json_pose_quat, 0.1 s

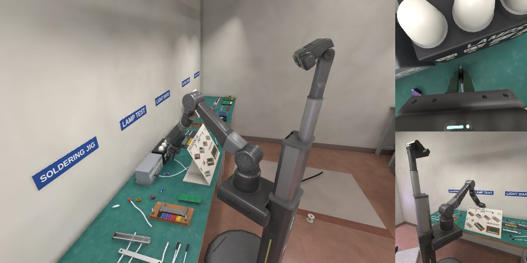R 691 23 827, 32 9 -94, 27 -96 0, 11. Base. Camera -329 799 1666, 62 -65 -43, -73 -69 -1
{"arm": {"position": [0.691, 0.023, 0.827], "rotation": [0.024, -0.977, -0.132, -0.166], "gripper": 0.011}, "base": [0.000, 0.000, 0.000]}

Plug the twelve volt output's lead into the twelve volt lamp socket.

{"arm": {"position": [0.693, 0.032, 0.828], "rotation": [0.041, -0.960, -0.219, -0.172], "gripper": 0.000}}
